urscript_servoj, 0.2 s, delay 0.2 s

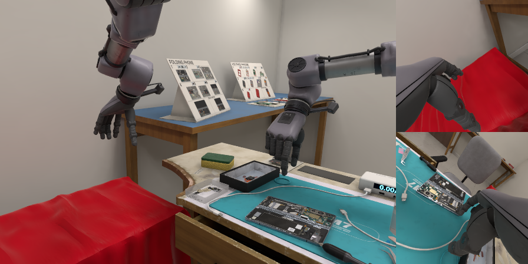R joints -30 26 112 60 -77 -89, 194 -278 832, 0 1 -100, -1 100 1, 40, tips 15 6 124, 24 80 126, 5 43 75, -11 40 66, -27 38 60. L joints 43 -21 25 144 36 -147, 619 -70 864, 0 0 -100, -100 0 0, 96, tips 15 12 123, 26 -105 124, 5 -106 125, -16 -106 122, -40 -102 103. Torso joints 606. Base. Camera -87 378 1077, 65 -72 -23, -74 -67 2
servoj([-0.5236, 0.4469, 1.9584, 1.0525, -1.3418, -1.5485]) # right
rq_move(148) # right
set_thumb([0.015, 0.006, 0.124]) # right
set_index([0.024, 0.080, 0.126]) # right
set_middle([0.005, 0.043, 0.075]) # right
set_ring([-0.011, 0.040, 0.066]) # right
set_little([-0.027, 0.038, 0.060]) # right
servoj([0.7435, -0.3612, 0.4329, 2.5084, 0.6357, -2.5712]) # left
rq_move(0) # left
set_thumb([0.015, 0.012, 0.123]) # left
set_index([0.026, -0.105, 0.124]) # left
set_middle([0.005, -0.106, 0.125]) # left
set_ring([-0.016, -0.106, 0.122]) # left
set_little([-0.040, -0.102, 0.103]) # left
set_torso([0.606])
set_base([0.000, 0.000, 0.0000])

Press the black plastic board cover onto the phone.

servoj([-0.4274, 0.6225, 1.8040, 1.2475, -1.2643, -1.5601]) # right
rq_move(201) # right
set_thumb([0.015, 0.021, 0.125]) # right
set_index([0.022, 0.067, 0.126]) # right
set_little([-0.027, 0.037, 0.060]) # right
servoj([0.7423, -0.3610, 0.4354, 2.5096, 0.6375, -2.5735]) # left
